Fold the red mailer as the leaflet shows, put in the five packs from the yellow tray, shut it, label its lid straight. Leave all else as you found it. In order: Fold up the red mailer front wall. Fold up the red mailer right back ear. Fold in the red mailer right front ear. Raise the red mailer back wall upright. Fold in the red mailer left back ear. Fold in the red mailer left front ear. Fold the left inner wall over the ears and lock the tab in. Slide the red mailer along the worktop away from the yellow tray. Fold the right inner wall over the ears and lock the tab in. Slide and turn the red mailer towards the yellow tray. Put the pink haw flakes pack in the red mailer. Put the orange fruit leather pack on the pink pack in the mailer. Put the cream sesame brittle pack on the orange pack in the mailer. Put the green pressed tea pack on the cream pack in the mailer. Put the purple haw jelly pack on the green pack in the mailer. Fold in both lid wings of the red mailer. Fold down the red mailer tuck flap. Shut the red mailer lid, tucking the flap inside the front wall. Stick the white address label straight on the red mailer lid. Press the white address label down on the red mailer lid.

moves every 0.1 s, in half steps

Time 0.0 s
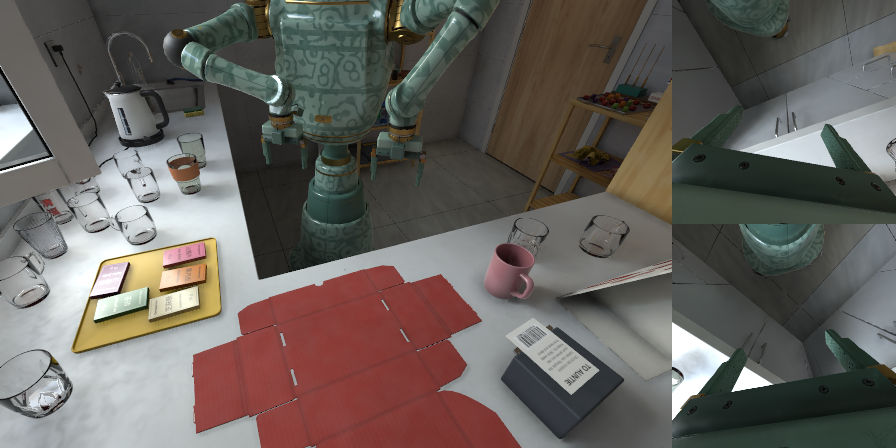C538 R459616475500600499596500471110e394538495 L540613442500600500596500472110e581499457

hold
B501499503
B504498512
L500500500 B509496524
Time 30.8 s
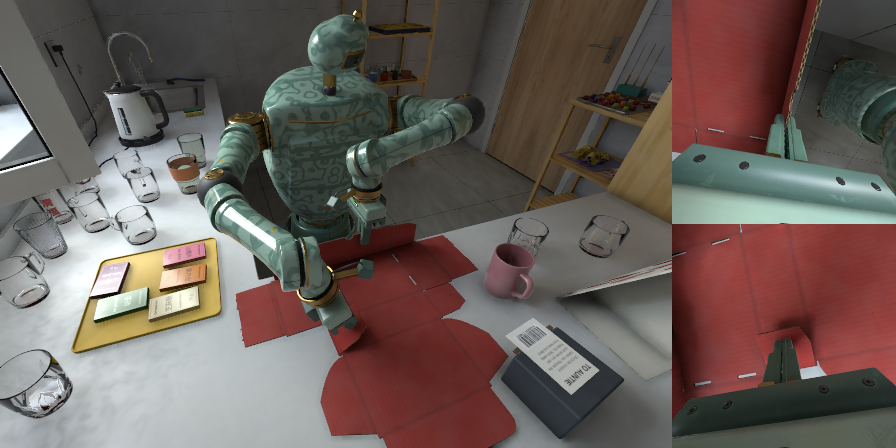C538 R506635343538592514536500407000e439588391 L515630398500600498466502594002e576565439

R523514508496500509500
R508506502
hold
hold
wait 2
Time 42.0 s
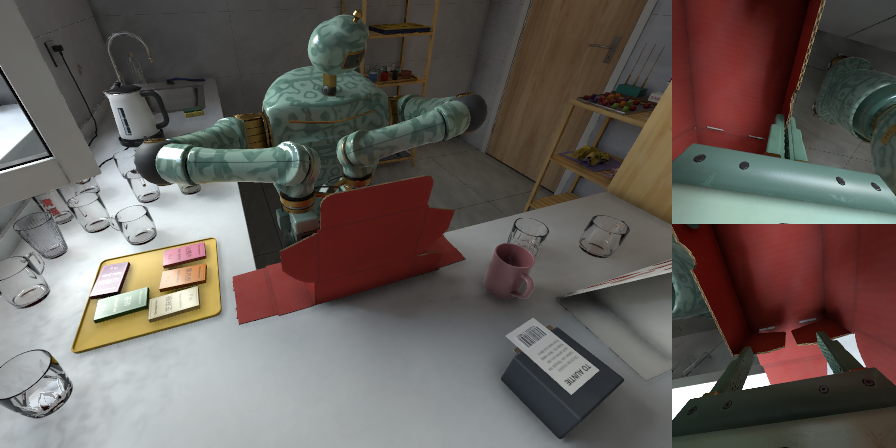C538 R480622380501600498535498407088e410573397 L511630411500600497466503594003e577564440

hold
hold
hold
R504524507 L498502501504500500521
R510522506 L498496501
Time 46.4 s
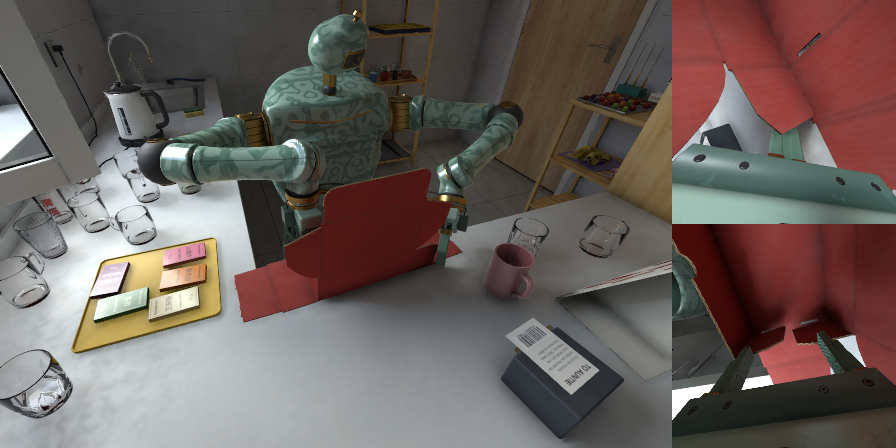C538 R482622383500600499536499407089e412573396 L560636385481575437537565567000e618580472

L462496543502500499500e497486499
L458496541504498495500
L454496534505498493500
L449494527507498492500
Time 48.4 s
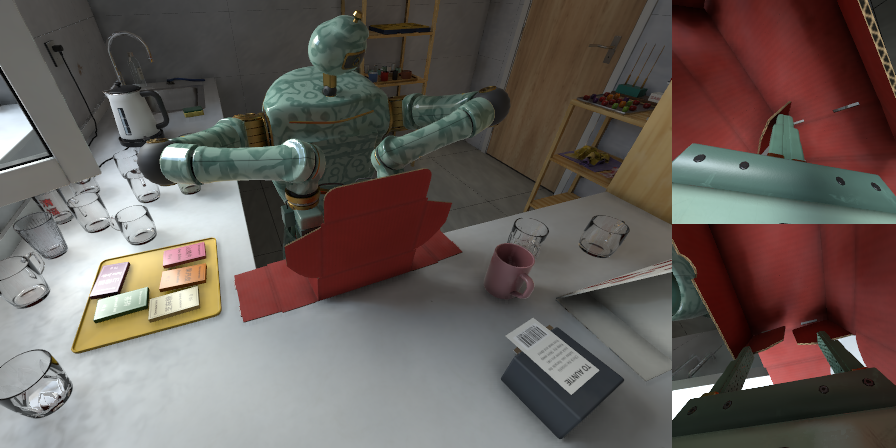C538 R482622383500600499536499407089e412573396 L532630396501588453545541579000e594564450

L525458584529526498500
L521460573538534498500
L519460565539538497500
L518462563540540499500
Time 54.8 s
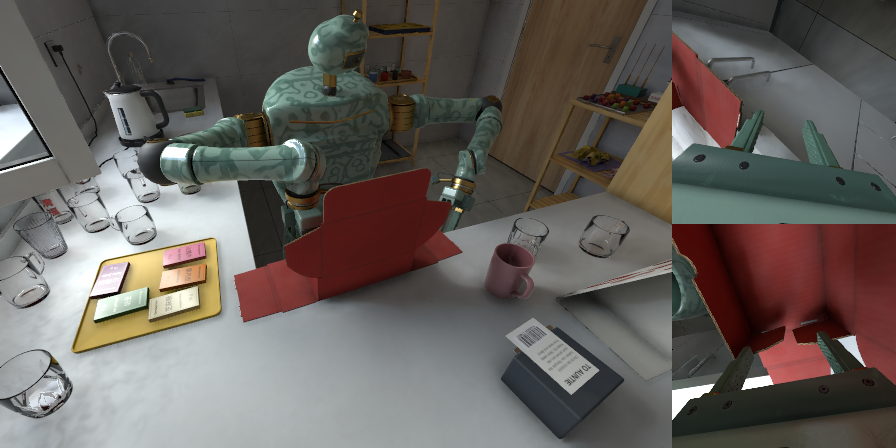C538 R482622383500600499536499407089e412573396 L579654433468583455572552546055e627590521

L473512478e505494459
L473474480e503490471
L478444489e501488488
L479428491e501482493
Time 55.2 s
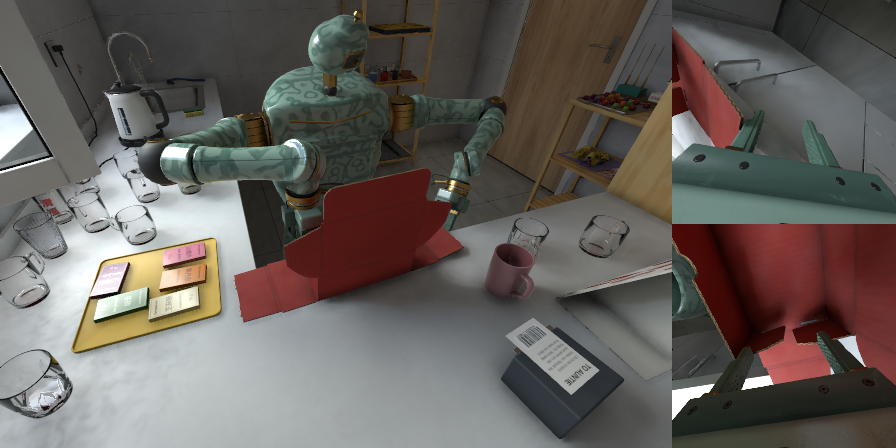C538 R482622383500600499536499407089e412573396 L574650430468583455571553546054e628588515

L478428489
L473432487
L467436486
L462438484
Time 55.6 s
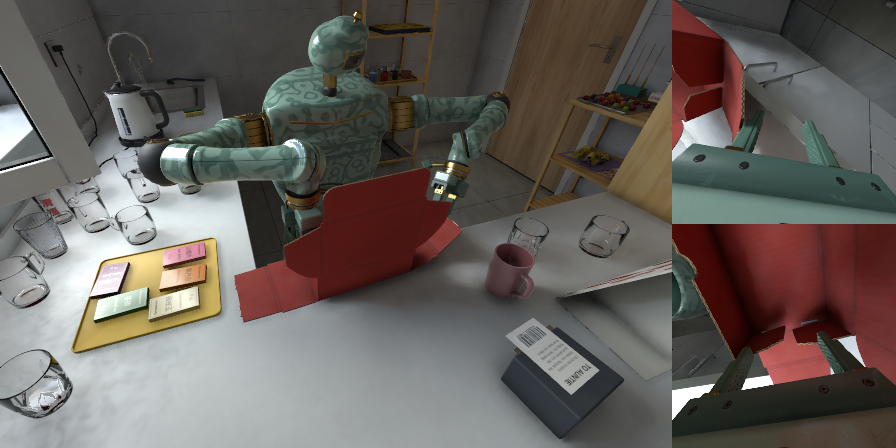C538 R482622383500600499536499407089e412573396 L569635427468583455572553546054e628584511

L459440483
L454444482
L450450479
L447454476
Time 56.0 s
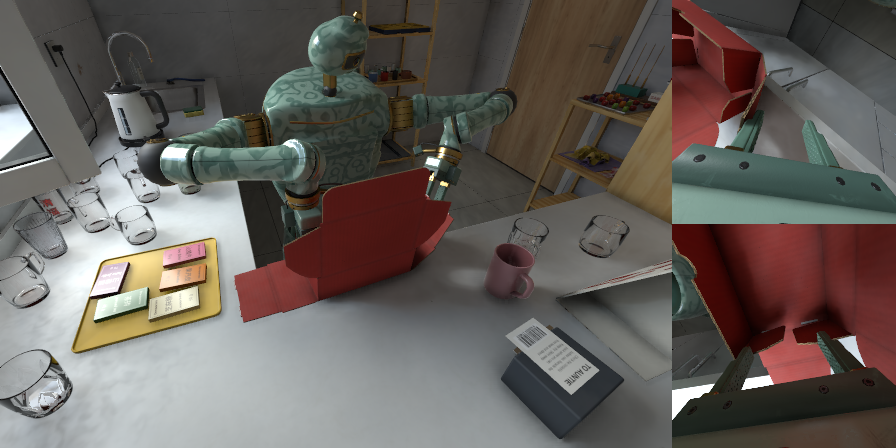C538 R482622383500600499536499407089e412573396 L559623424468583455572552546055e627578501

L444458476e482456437
L439464476e479458436
L438470474
L436478473
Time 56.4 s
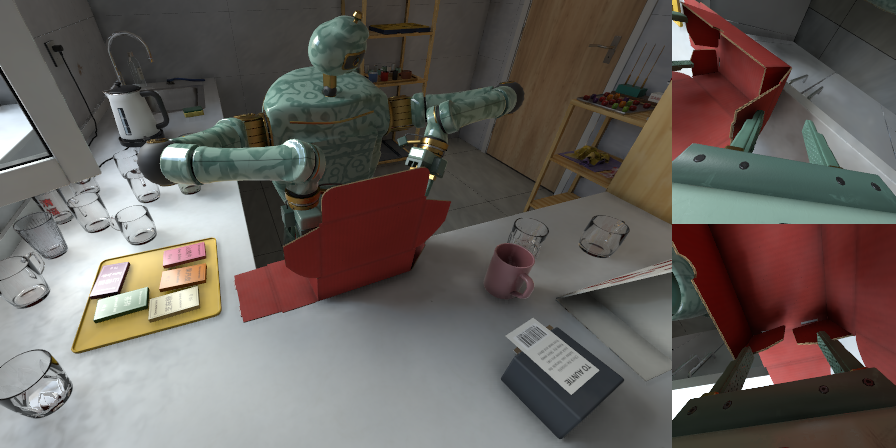C538 R482622383500600499536499407089e412573396 L546615419468584455572552546055e622569487

L438486474
L442500477
L450512479
L460522481500500500500
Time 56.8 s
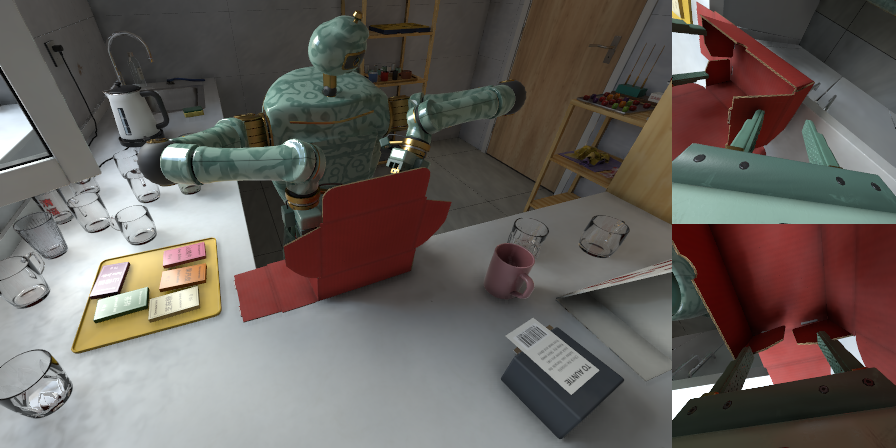C538 R482622383500600499536499407089e412573396 L534614414468583455572552546054e616566473

L467528481504502498500
L477534483509506495500
L483538486513508491500
L490536490519510485500
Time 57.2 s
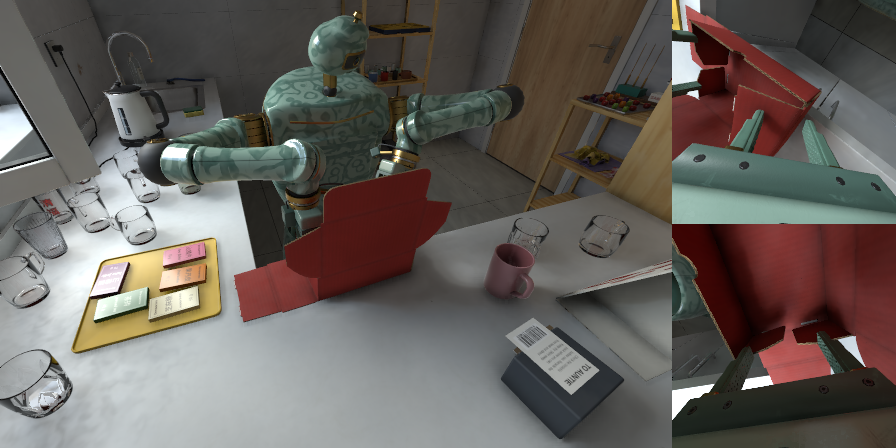C538 R482622383500600499536499407089e412573396 L529621411470587461575547547055e611566465

L495530491525512480500
L497524495527514479500
L497524495526514477500
L497526495526516477500
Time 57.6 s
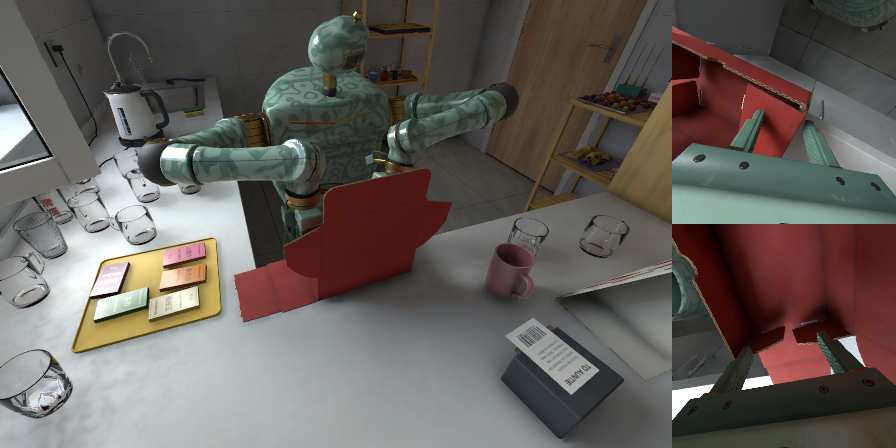C538 R482622383500600499536499407089e412573396 L528626411481596480585527545055e602563456

L497526495525516475500
L498528496523516474500
L497530499521516475500
L499522498514510483500
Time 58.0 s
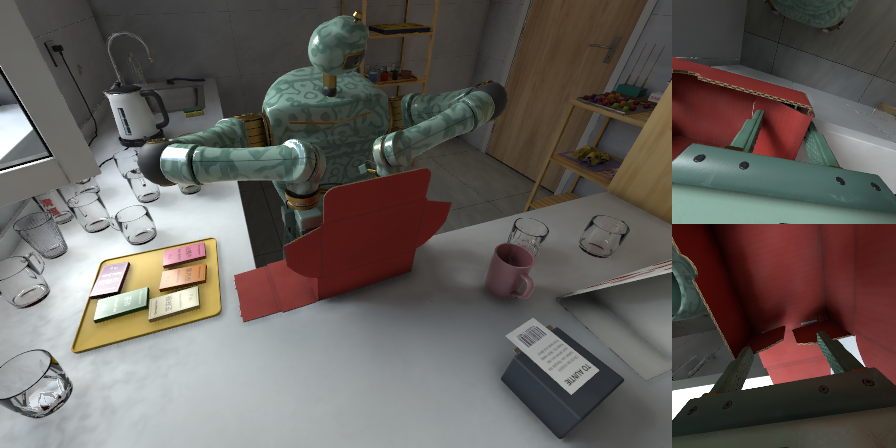C538 R482622383500600499536499407089e412573396 L528632410497600498593504537055e590560448

hold
hold
hold
L509506504503500501475
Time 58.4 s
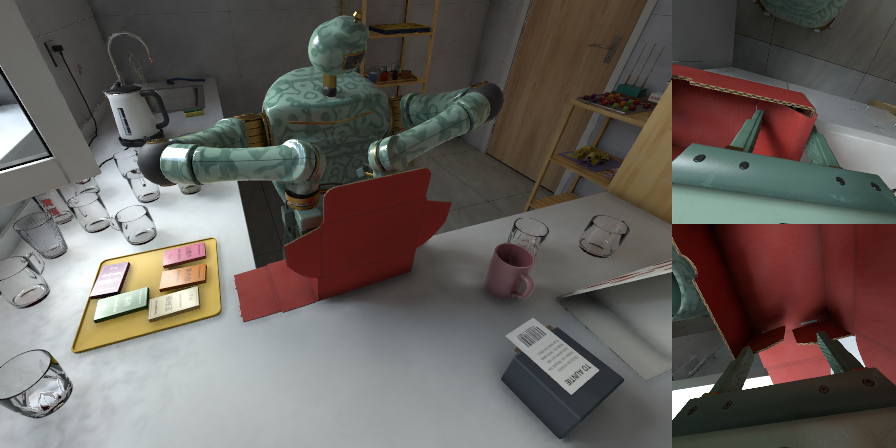C538 R482622383500600499536499407089e412573396 L528633410499600500593501536055e588560447

L515512508
L515520508505500502500
L506528503509500504500
L504532503511500503500
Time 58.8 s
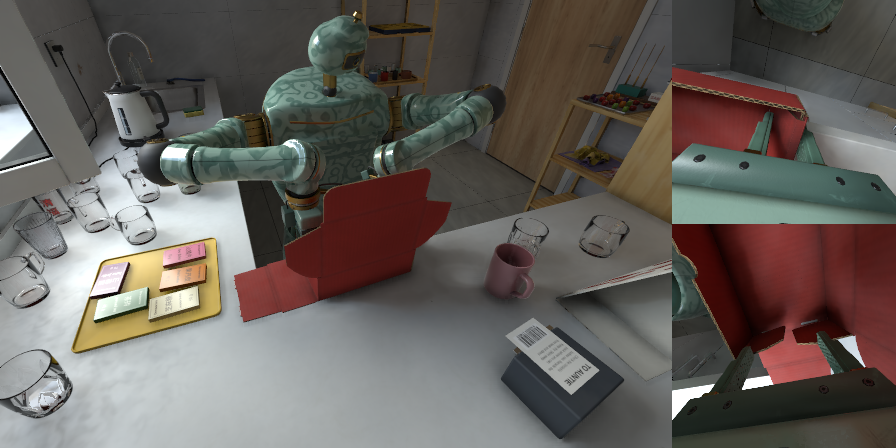C538 R482622383500600499536499407089e412573396 L530636411498600504593501536030e591563447

L503530501508500502500
L503522501505500502500
hold
hold
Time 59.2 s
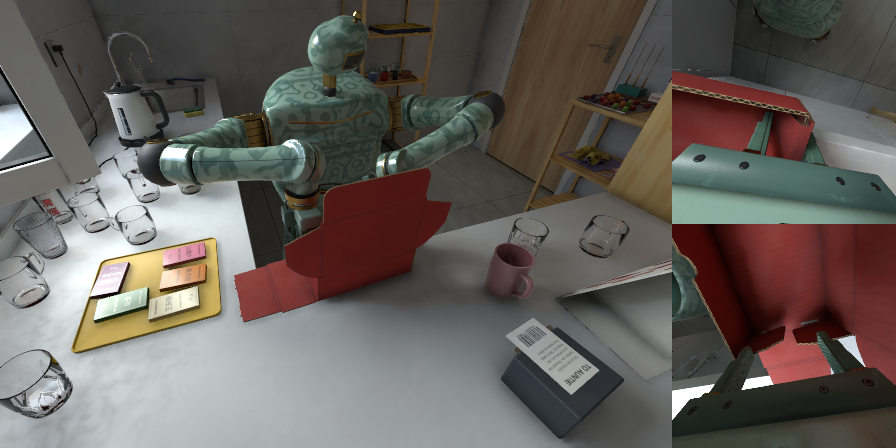C538 R482622383500600499536499407089e412573396 L530639412495600507593502535031e591566446

hold
L508508502503498496469
L512508505
R501502497500500500500 L499502498500500500500
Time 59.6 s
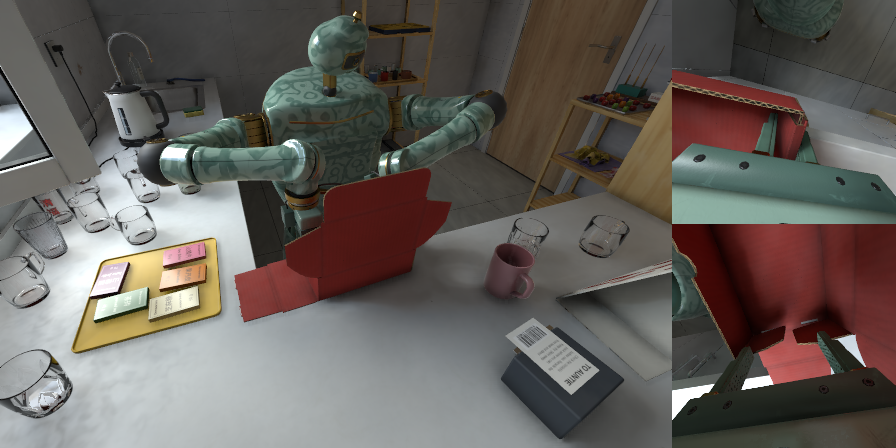C538 R482622383500600499536499407090e412573396 L531639412495600507593502537011e592566447

hold
hold
hold
R501502502
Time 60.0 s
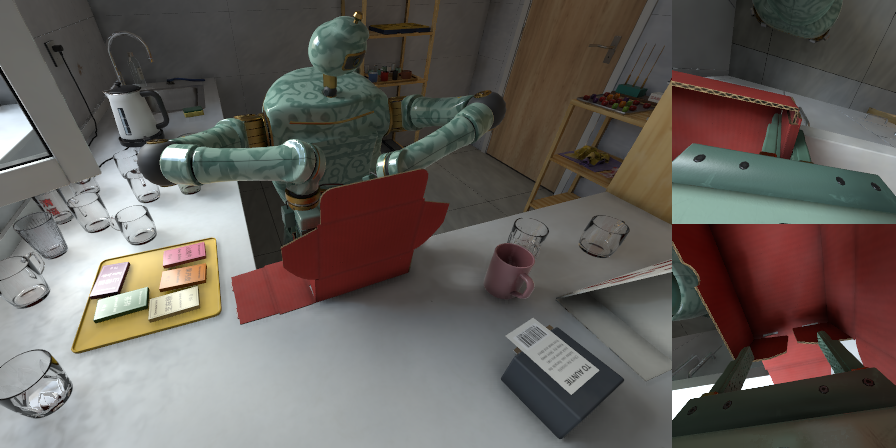C538 R482622382500600499536499407090e412573396 L530639411496600508593501536009e591565447

hold
hold
L497502499
hold
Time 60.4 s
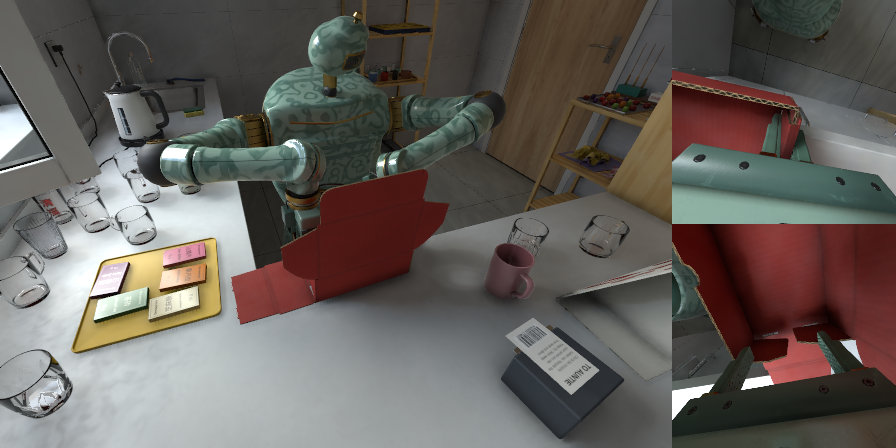C538 R482622382500600499536499407090e412573396 L530639411496600508593501536009e591565447

L497502499499502503509
R497504499 L496500502507502505500
R495506498 L497498504519500510500
L496496505527500513500
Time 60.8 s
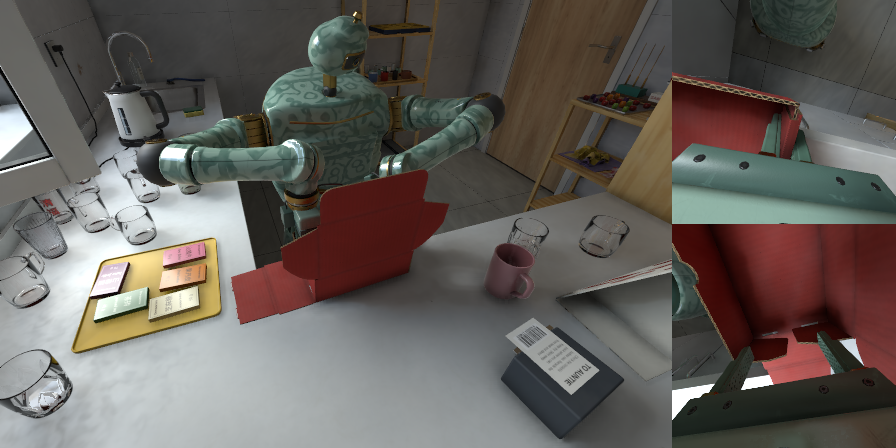C538 R482622382500600499536499407090e411573396 L530639412493598517593501536010e591566446

L497496504529502512500
L499498503524502510500
R498506501 L498504501517500507500
L498508501512500505500
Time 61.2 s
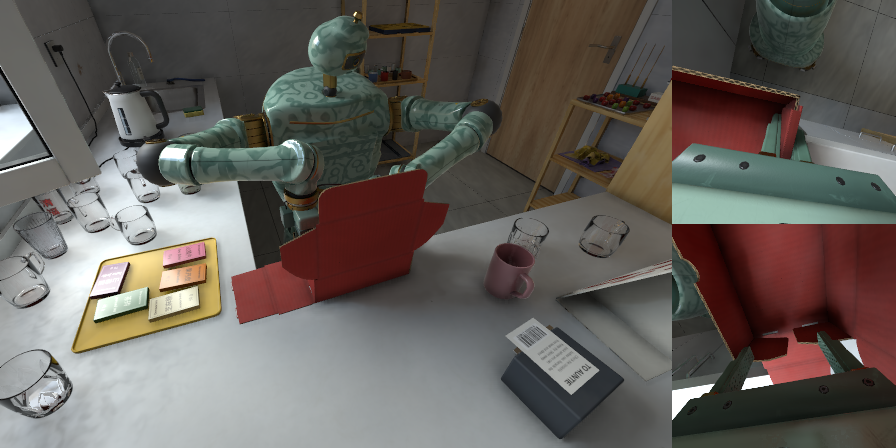C538 R481622382500600498536499407090e411573396 L530639413487594531593501536009e589569444

L500512500509500504500
L500512500506500503500
hold
hold
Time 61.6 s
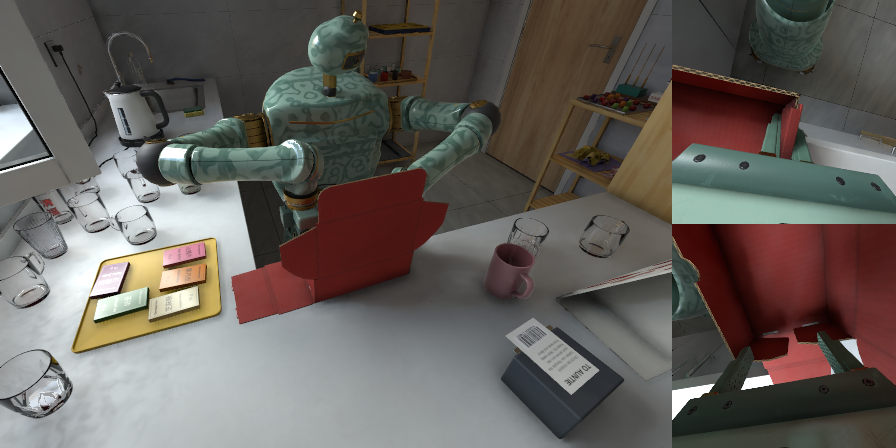C538 R481622382500600498536499407090e411573396 L530639413487594533593501536009e588570443

hold
hold
hold
hold
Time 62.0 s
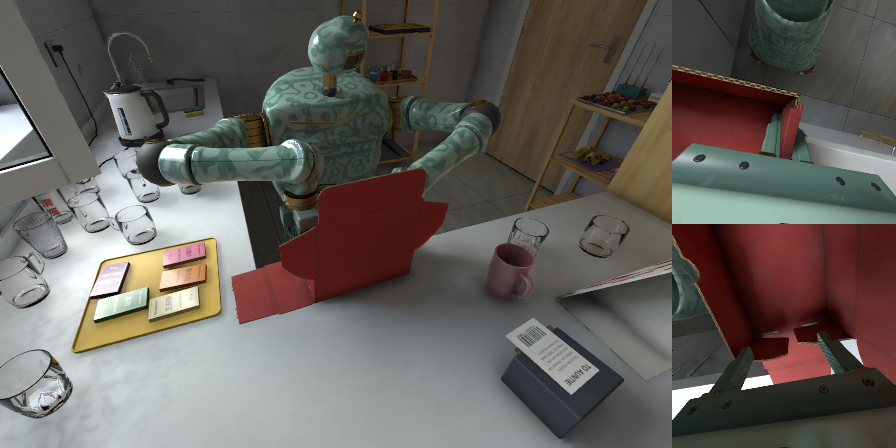C538 R481623382500600498536499407090e411573396 L530639413487593533594501535009e588570443

hold
L499514498
L500516500506500503500
L500518500
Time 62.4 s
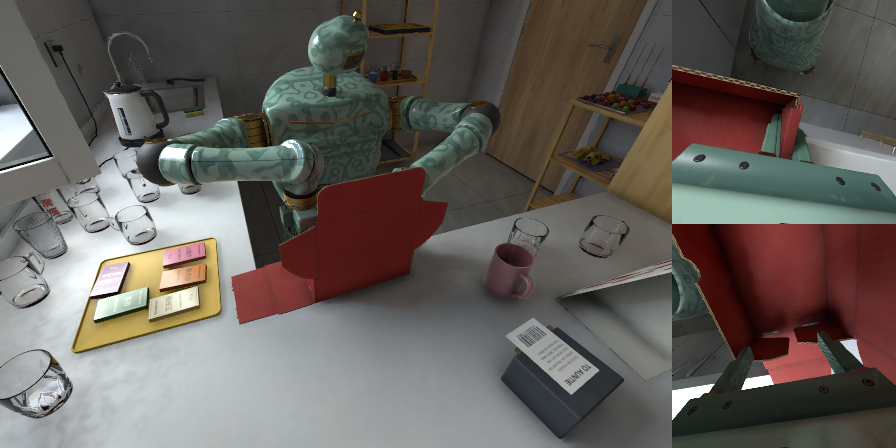C538 R481623383500600499536499407090e411574396 L530639413486593533594501535010e588571443

L500520500
L500518500508500502500
hold
L501518502
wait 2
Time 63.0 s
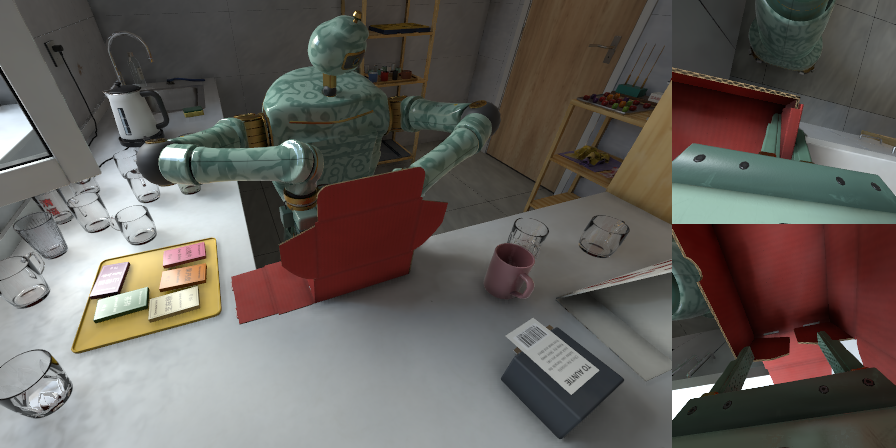C538 R481623383500600499536499407090e411574396 L530639413487594533594501535009e588571443

L500514500506498503515
L500510500506498503513
L501506502
L501504502505500502500
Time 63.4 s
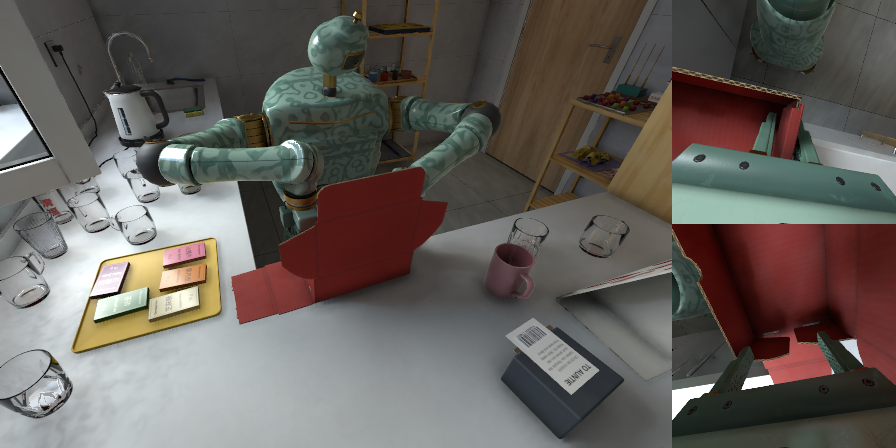C538 R481623383500600499536499407089e411574396 L530639413486594532593501536022e589571443

R501504497 L501504502505500502500
hold
hold
hold
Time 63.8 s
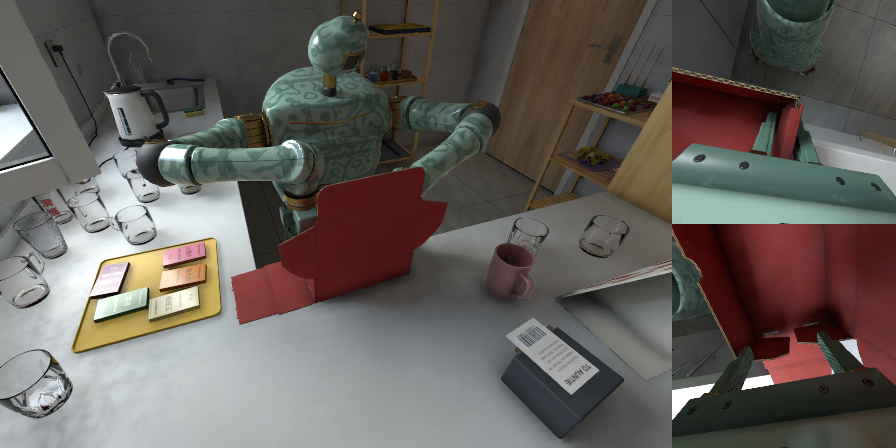C538 R481623383500600499536499407089e411573396 L530639413486593533593501536022e589571444

R498488496502496499500 L500500500500502500500
R495474496502492499500 L500496500497502499500
R494462497502490499500
R493462499503490501500
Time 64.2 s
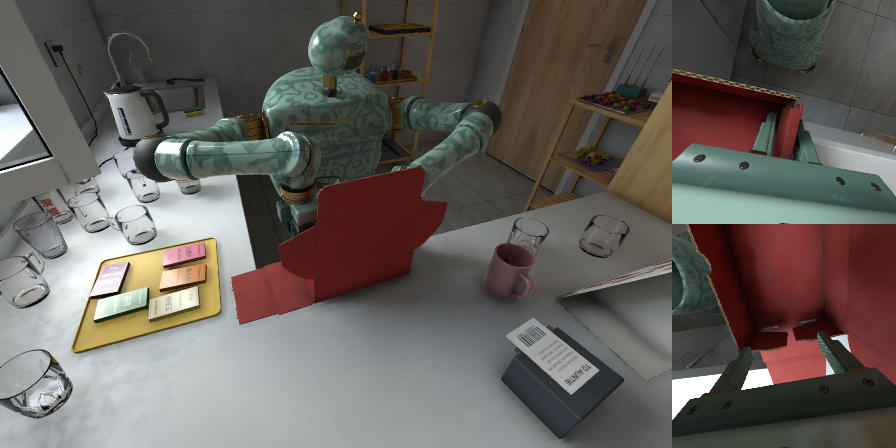C538 R480616382500600500542500409090e410570397 L530638413487594532594502535022e589570444

R497476499 L499500503500500500500
R500492500500498500500
hold
hold
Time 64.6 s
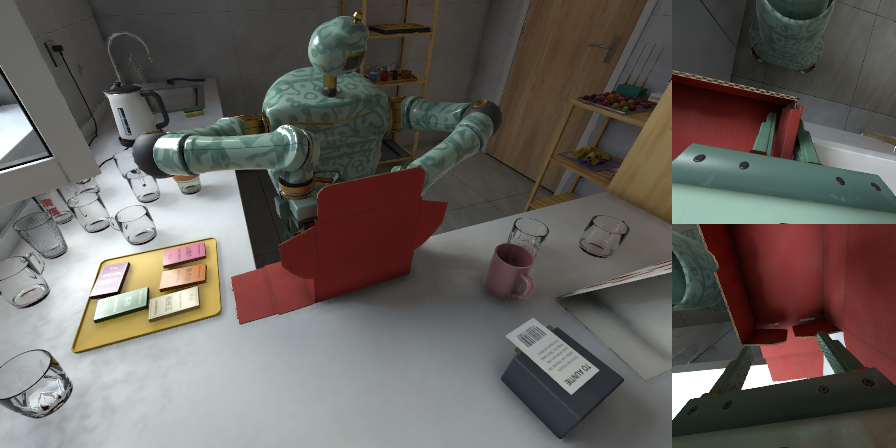C538 R480615382500600500542500409090e410569397 L530638413487594531594502535022e589570444

hold
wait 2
L500500504
R501500502
hold
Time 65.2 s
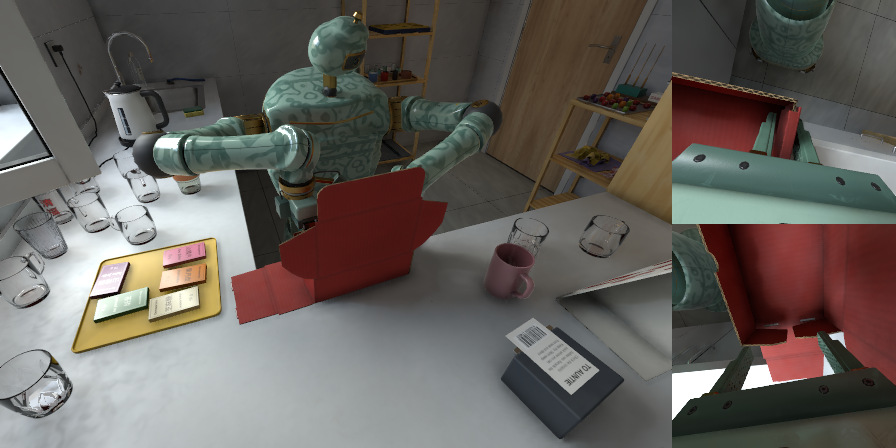C538 R480615382500600500542500409090e410569397 L530639413487594531594502535022e589570444

hold
R499500503
L501498502500500500478
hold
hold
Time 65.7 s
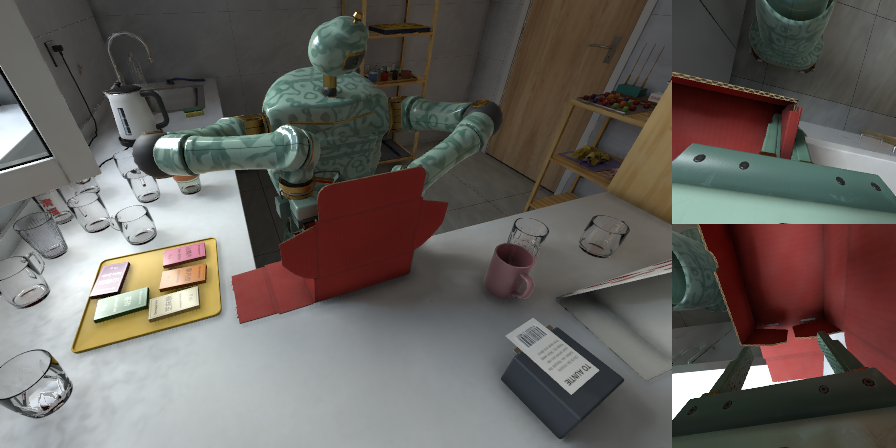C538 R480615382500600500542500409090e410569397 L530638413487594532594502535009e589570444

hold
hold
hold
R504498503 L501500502
R516498509 L515500508
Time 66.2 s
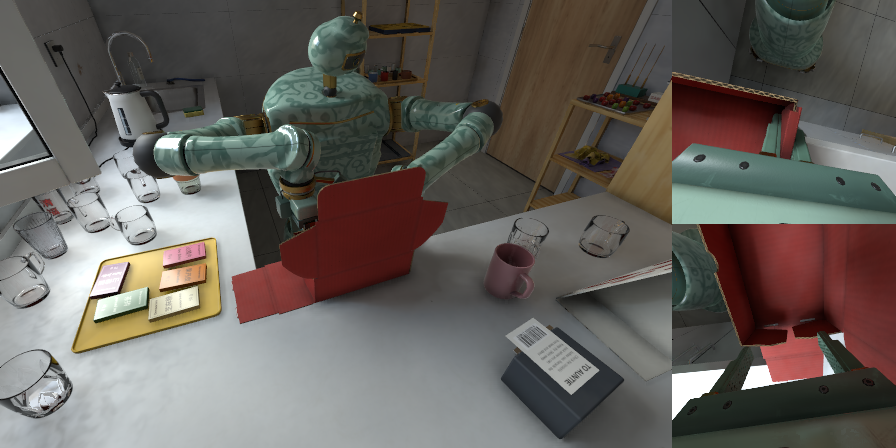C538 R481615382500600500542500409090e412569397 L531638414487594532594501535009e590570445

R530500518500502500500 L533498514500502500500
R539500522 L543498518
R539498522500502500500 L543498516500504500500
R539498522500504500500 L543500516
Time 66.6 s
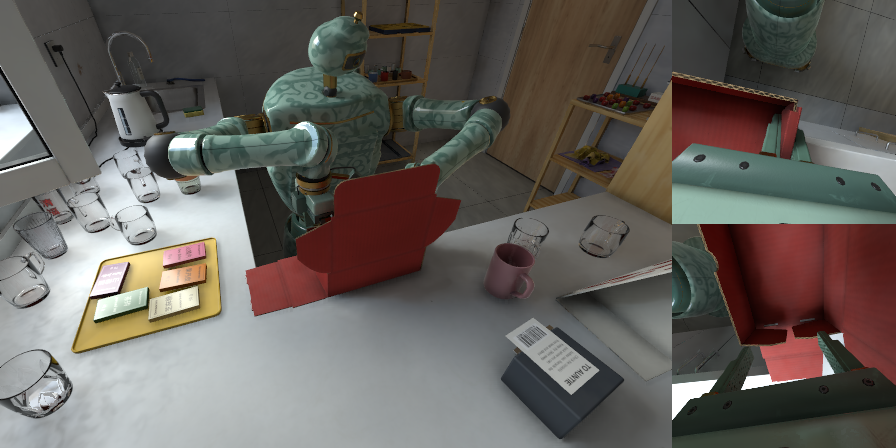C538 R489615386500600500541500409090e417569395 L539638416488594532594501533009e595569448

R539500522 L543500516500502500500
R541500521500502500500 L543498518500502500500
R538500520500502500500 L540498515500502500500
R523498513 L524498510500502500500
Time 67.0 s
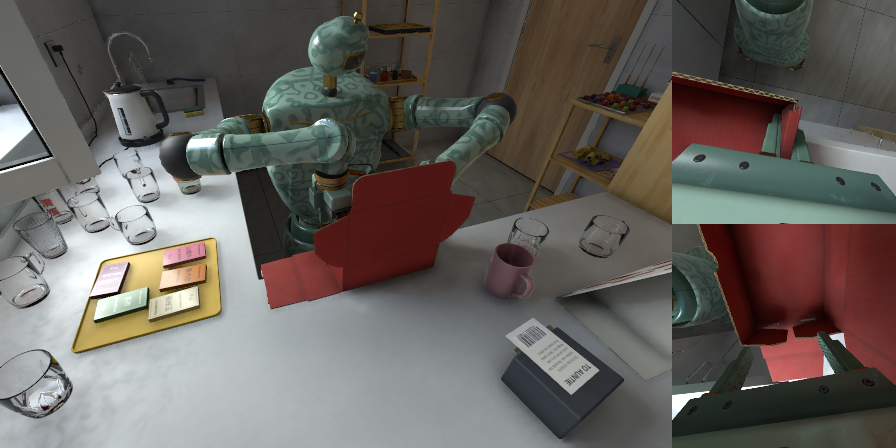C538 R497615390500600501539501408090e425569394 L548638419488594532595501532009e601568454

R506498506
hold
hold
L501500502 B500501500
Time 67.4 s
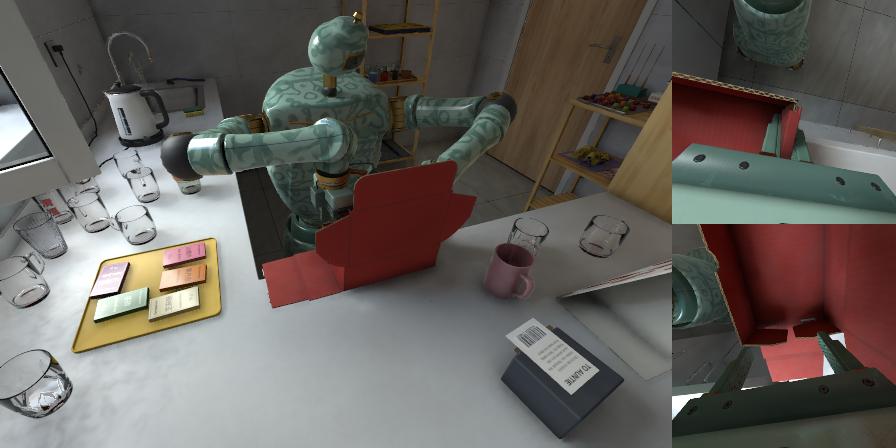C538 R497615390500600501539500408090e426569394 L548638420488594532595501531009e602568454

B500508500
B500522500
B500537500
B501549500
